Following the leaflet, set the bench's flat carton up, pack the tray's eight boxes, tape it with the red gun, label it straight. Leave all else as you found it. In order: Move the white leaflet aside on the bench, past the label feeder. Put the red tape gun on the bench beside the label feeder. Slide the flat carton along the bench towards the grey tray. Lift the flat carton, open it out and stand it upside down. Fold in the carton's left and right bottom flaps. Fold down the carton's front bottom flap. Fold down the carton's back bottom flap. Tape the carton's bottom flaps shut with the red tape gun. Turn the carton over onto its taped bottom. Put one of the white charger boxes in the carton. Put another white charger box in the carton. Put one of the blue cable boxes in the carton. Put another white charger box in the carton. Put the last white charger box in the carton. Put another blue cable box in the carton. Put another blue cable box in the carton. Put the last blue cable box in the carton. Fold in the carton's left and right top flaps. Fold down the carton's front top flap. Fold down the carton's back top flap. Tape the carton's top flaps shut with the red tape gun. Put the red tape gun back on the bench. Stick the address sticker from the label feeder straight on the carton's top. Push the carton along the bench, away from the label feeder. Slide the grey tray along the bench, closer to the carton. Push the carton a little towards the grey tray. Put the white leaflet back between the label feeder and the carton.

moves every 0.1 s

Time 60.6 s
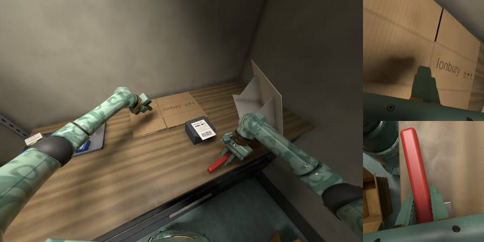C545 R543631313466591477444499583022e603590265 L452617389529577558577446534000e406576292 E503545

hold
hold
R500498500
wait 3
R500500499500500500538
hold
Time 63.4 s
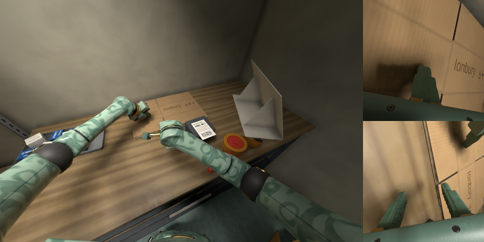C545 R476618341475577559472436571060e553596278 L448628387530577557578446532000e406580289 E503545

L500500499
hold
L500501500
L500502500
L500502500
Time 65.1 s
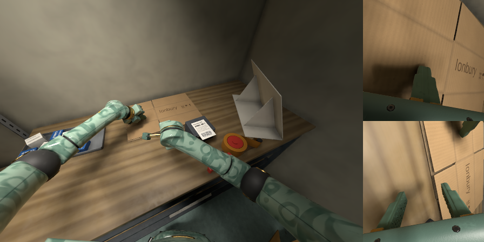C545 R476618341475577559472436571060e553596278 L442629383531576557578445531000e398581283 E503545

L480503485
L481503485
L481503485
L481503485
L481503486
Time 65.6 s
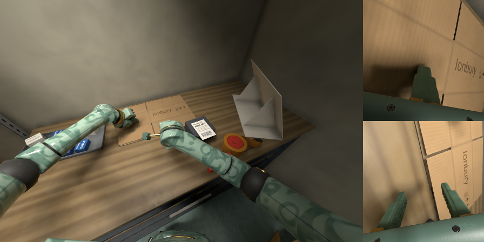C545 R476618341475577559472436571060e553596278 L432629374531576557578445531000e389580276 E503545

L483503487
L485503488
L488503490
L490503493
L494503496
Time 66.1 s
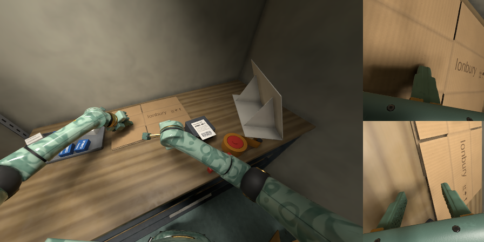C545 R476618341475577559472436571060e553596278 L425629370531576557578445531000e383579271 E503545

hold
hold
R499501503499500500464 L499494498
R498503506 L500485499
R498504509498500499500 L510479505499501499500
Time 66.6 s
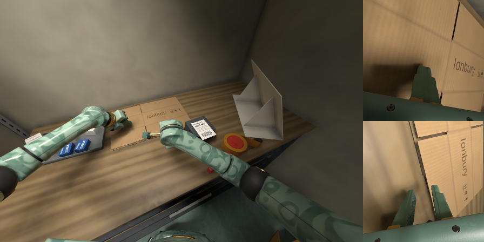C545 R476618342476577558472437572028e553596279 L425628369530577557578446532000e382578270 E503545

R498505511498500499500 L522480510498502498500
R498505512498500499500 L532488515497503496500
R498506512497500499500 L539496518496504495500
R498506512 L542500519496505495500
R498506511498499500500 L543499520496504495500
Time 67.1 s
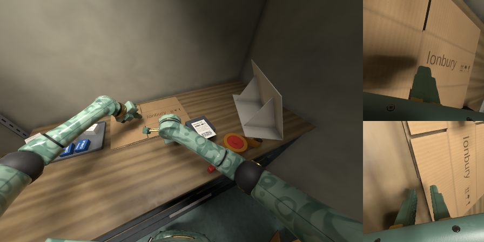C545 R475621348477580555471440575024e549592282 L439622376538577551576443531000e393578282 E503545

R499507510498499499500 L543499519496504494500
R499508509498500499500 L540501518496504495500
R498511505 L527508512497503497500
R499512502 L514514506
R500510500500500500500 L504514501500500499500
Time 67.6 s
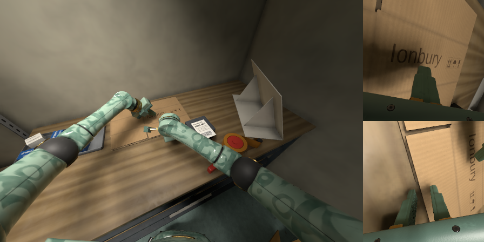C545 R474626352478582552470443576024e546590283 L458624384547577542573439530000e410578292 E503545

R500507500 L500510500
L500505500
R500501499 L500502500
hold
hold
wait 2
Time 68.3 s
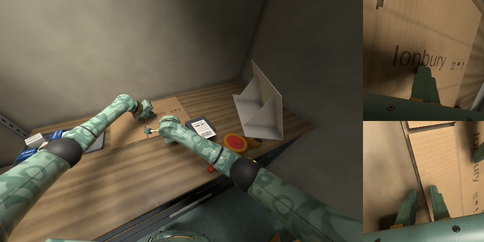C545 R474629353478582553470443576023e546590283 L458628385548577543573438530000e411579292 E503545

L500499499
hold
L500499499
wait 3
R500502500 L500501499
L500503499
R500503500 L500504500
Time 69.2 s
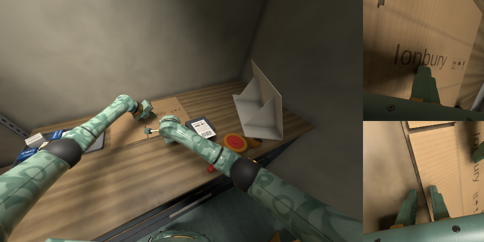C545 R474629353478582553470443576023e546590283 L458628385548577543573438530000e411580292 E503545

L500504501
R500504500 L500504501
L500504500
hold
L500504500
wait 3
R501503503
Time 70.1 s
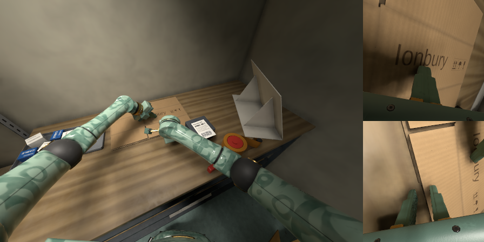C545 R474629353478582553470443576022e546590283 L458629385548576543572438529000e411580293 E503545

R502503507500500499500
R502503510 L500505500
R501503511
R499503509
R498503507
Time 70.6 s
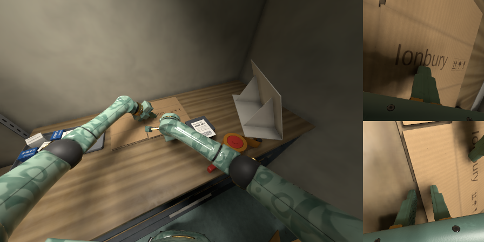C545 R474629355478583552469444576024e545588285 L458629385548576543572438529000e411580293 E503545

R499500505503500501500
R499496505505500502500
R499492503509500504500
R499488501514500505500
R499486501516500506500 L500504500
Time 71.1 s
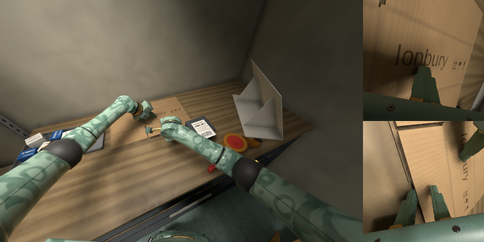C545 R474626357475574562472433569024e549591283 L458629385548576543572438529000e411580292 E503545

R498485502516500506500
R498486503515500506500
R497487503514500506500
R496490506511499505500
R495492509508499503500
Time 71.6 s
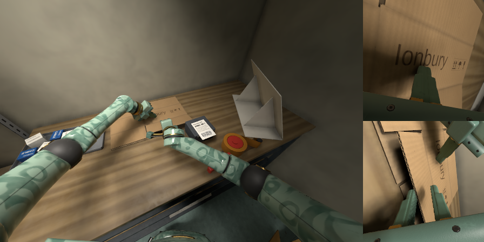C545 R473621358469556577479417551025e554595279 L458629385548576543572438529000e411580292 E503545

R494497514
R493500517502500501500
R494503516
R495504514
R496503511
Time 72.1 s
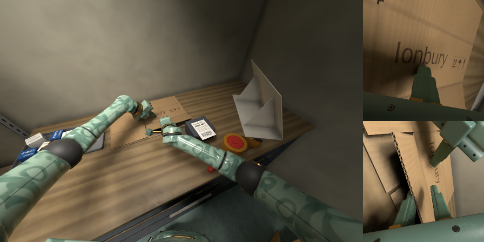C545 R470621364467551580481414547025e550592282 L458629386548576544572438529000e411580292 E503545

R497502509
R498501506
hold
hold
hold
R500501500500500500475
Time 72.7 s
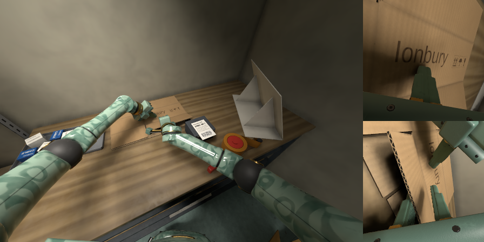C545 R469622366467550580481414547025e549591282 L458629386548576544572437529000e411580292 E503545

R500503499
R501503499
R501504499
hold
R501503499 L499501497
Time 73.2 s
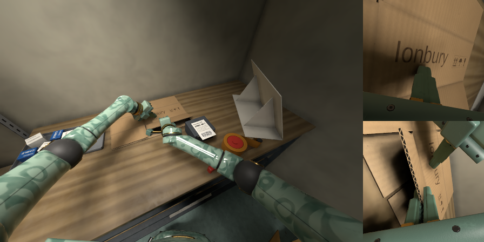C545 R470622366467549581481413545003e549592282 L458629386548576544572438529000e412580292 E503545

R501497499 L489482493
R501490499 L476461488
R500484499 L464451483
R500483499498501499500 L458455479498501499500
R500483500 L453463477497502498500
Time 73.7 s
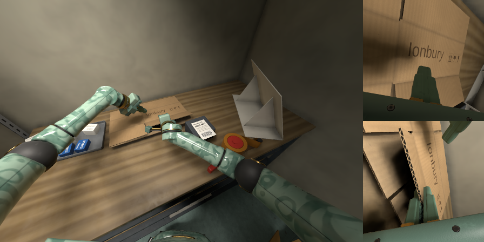C545 R470617366467550580481413546003e550591283 L445612379548577543573438530000e396574287 E503545

R500484500 L450467477497502497500
R500484500 L449469475
R500483499499500500500 L449469475497501498500
R500482499 L449469475497502498500
R500483500499500500500 L449469475497502497500
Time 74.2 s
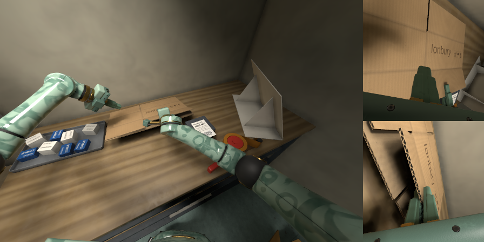C545 R470608366467551579480414547003e550589284 L418595367552576538571437531000e379565275 E503545

R500483500 L449470475497502497500
R501480498498500500500e501491506 L452470475497501498500
R505467493491500497500e498484511 L468473476498501499500
R509453487483499493500e491475516 L486477477498501499500
R510445483478497491500 L496480478498501498500
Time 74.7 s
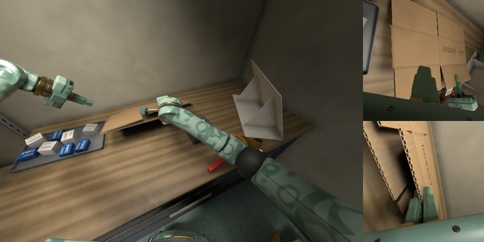C545 R472594363470563572476422558003e549582289 L399582354555576535569435533000e369556265 E503545

R510444484477496490500 L497480479498501498500
R509446486477494489500 L497480479
R507446487477492489500e482434520 L497480479498501499500
R506443487480493490500e490422518 L497481479498501498500
R507439488483495491500e493415510 L497480479498501498500
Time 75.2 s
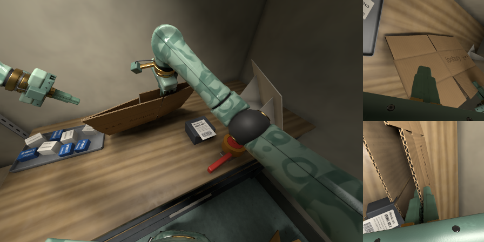C545 R476565355479591536454458579003e539552299 L397571344557575532567434534000e365550256 E503545

R506437487488498493500e493420500 L497480478498502499500
R506440488492502496500e490433493 L497482480
R504462492e494461494 L499489487499501499500
hold
R501498501 L501499500
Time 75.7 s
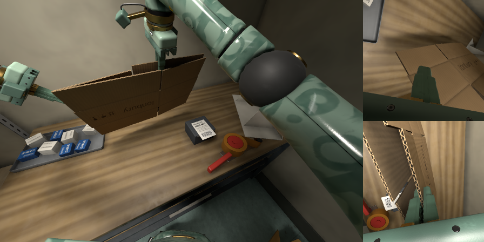C545 R478543351486596524451473583003e536525298 L396565336559575530567434534000e363545251 E503545

hold
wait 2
L500499499
L500499499
hold
hold
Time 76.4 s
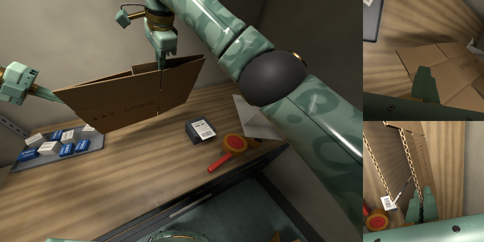C545 R478543351486596524452472583003e536525297 L396564336559575529567434534000e362545251 E503545

L500499499
R500493499e499493498 L500494499e500495499
R500484498e497483495 L500485499e501488499
R500476498e496476493 L500477498e502483500
R500476498e495475493 L500476498e502480500
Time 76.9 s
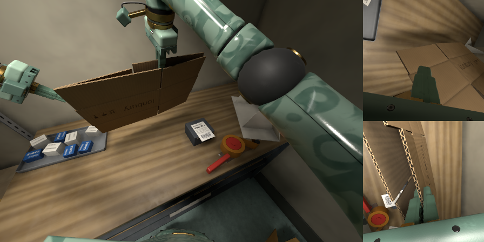C545 R478543353486596524452472583003e535525298 L396564338559575530567434534000e363547253 E503545

R500479499e495478493 L501480499e502482500
R500486501 L501486501e501486499
Le501496501
hold
L500500500
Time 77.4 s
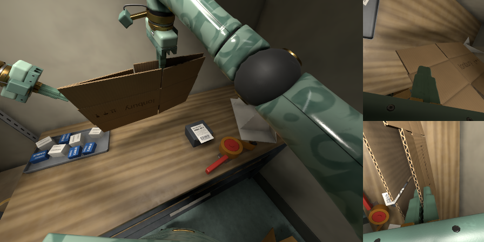C545 R478544355486596524452472583003e533524297 L396565340559575529567434534000e364547255 E503545

hold
hold
R520500494498504500500 L521501504500504500500
R540503488495509499500e542509514 L542503509500509500500
R552505486493511499500e553506512 L553503512500511500500
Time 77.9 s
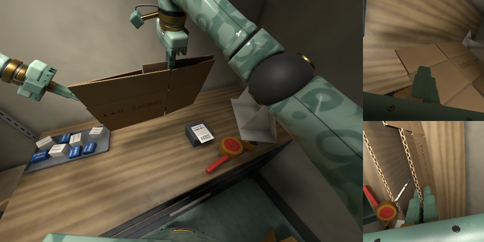C545 R489544352489597521458476588003e542527300 L407566342562575524569434529000e366550260 E503545

R552505485493511498500e553496506 L552502512501511500500
R548504483493511498500e553488501 L549503511501511500500
R547503482493511498500e551488497 L548503510501511499500
R549504483493511499500e548492495 L549504510500510499500
R550503484493511499500e546488490 L551503512500510500500
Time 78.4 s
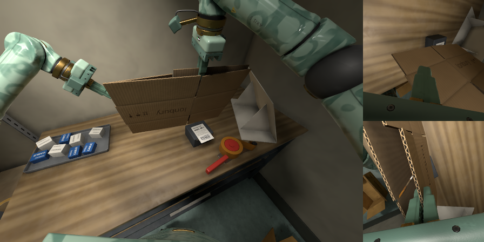C545 R514547344495599512476488596003e570524300 L434568349566574512573433514000e377556277 E503545

R549503484493512499500e544487487 L550503511501511500500
R549504483493512498500 L549503510501511500500
R548503483493511498500 L549503511501511499500
R545502485493510499500 L546503510501510499500
R529501490496507499500 L529502506500506500500
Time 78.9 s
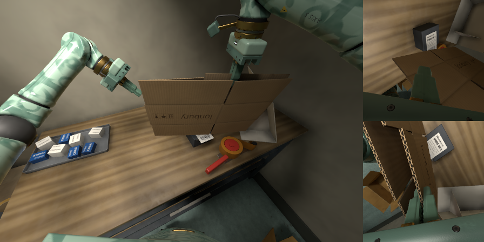C545 R538549337499600500496500600003e590519293 L458570354567574499574433499000e393557293 E503545

R511500495 L510500502
L499499499
hold
hold
R502499500
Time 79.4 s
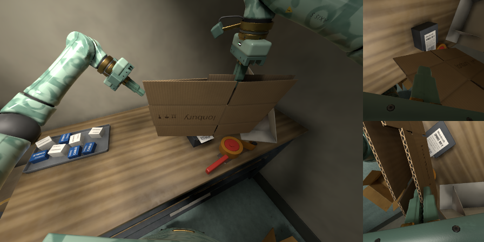C545 R539549336500600500496500600003e592518292 L459569354567574499574433499000e395557294 E503545

L501500500
hold
L500500500
hold
hold
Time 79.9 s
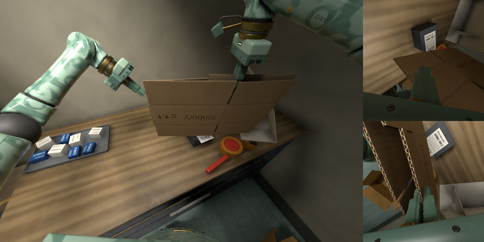C545 R540549336500600500497500600003e593518292 L460570355567574499574433499000e395557295 E503545

hold
B500500503
B499500513
B497500527
B495500542
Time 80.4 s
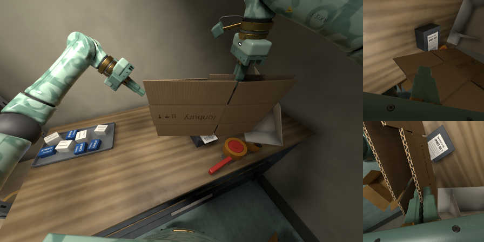C545 R540549336500600500497500600003e593518290 L459570355567574499574433499000e396557296 E503545

B494501554
B494501563
B493500570
B492500574
B492500576
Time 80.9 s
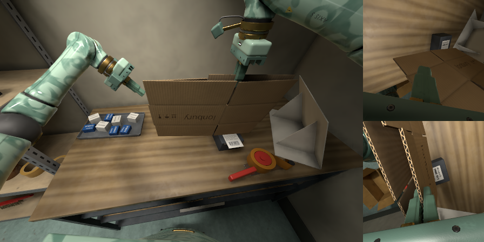C545 R540549336500600500497500600003e595518289 L459570355567574499574433499000e398557298 E503545

B493500574
B493500568
B494501559
R501499499500500501500 B495501548
B497500536
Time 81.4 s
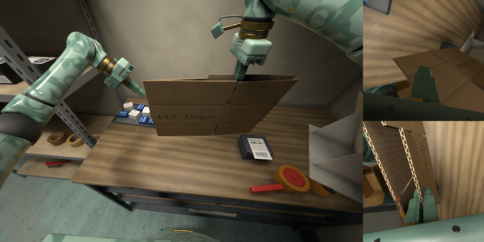C545 R540549336500600500496500600003e594518291 L460570355567574499574433499000e397557296 E503545

B498500521
hold
hold
hold
hold
hold
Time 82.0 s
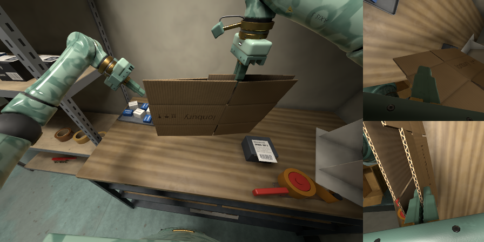C545 R540549336500600500497500600003e593518292 L460570355567574499574433499000e395557295 E503545

R487511505500503500500 L488511512500503500500
R474522511500505500500 L477522525500505500500
R466528515500506500500 L471528532500506500500
R468526514500506500500 L474526527500506499500
R481516508498503501500 L493518505499507492500
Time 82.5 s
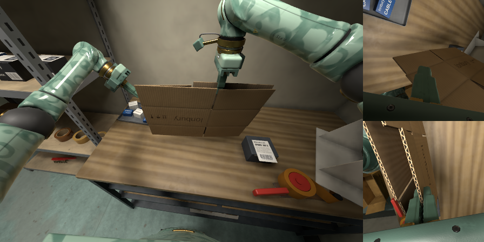C545 R528559341501600499505501600003e583524297 L449580366568573492573432493000e404555299 E503545

R494505503496501501500 L512508482499507485500
R500499501496500501500 L521504470498506481500
R499499501496500501500 L523503468497506481500
R499500502495500500500 L527502468497505485500
R500499502495501500500 L530500467498503491500
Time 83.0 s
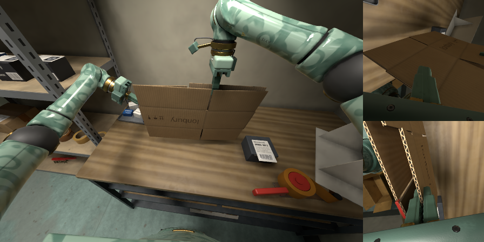C545 R526561343499600492505508600003e577524299 L458583355583552482551415489000e400568293 E503545

R501499501496502501500 L521499468499499495500
R501499500497504501500 L509499470500494498500
R500499500497505500500 L502499471500492499500
R500499501498506500500 L502500471500492500500
R501499502498509501500 L508500473499493500500e484512475
